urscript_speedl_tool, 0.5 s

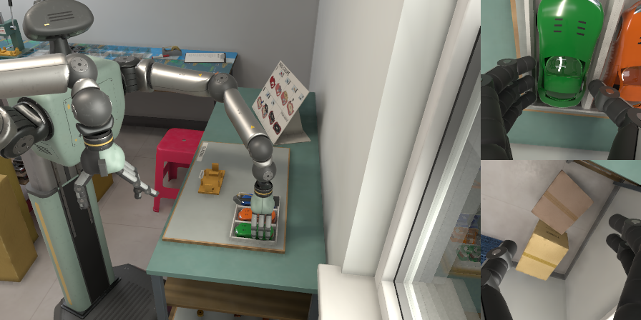R -293 594 730, 0 100 0, 95 0 31, 103, tips 0 -61 145, 23 60 147, 0 60 147, -23 99 132. L 87 942 1009, 1 100 -4, 11 4 99, 61, tips 0 41 144, 23 -36 147, 0 -37 146, -23 -37 147. Base. Camera 995, 1 55 83, 100 -2 0

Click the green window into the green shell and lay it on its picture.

speedl(in_tool([0.000, 0.000, 0.000, 0.00, 0.00, 0.00]), a=5) # right
rq_move(45) # right
set_thumb([0.000, 0.000, 0.000]) # right
set_index([0.000, 0.000, 0.000]) # right
set_middle([0.000, 0.000, 0.000]) # right
set_ring([0.000, 0.000, 0.000]) # right
speedl(in_tool([0.000, -0.001, -0.019, 0.00, 0.00, 0.00]), a=5) # left
rq_move(128) # left
set_thumb([0.000, -0.003, 0.002]) # left
set_index([0.000, -0.003, 0.000]) # left
set_middle([0.000, 0.000, 0.000]) # left
set_ring([0.000, -0.002, 0.000]) # left
set_base([0.000, 0.000, 0.000])
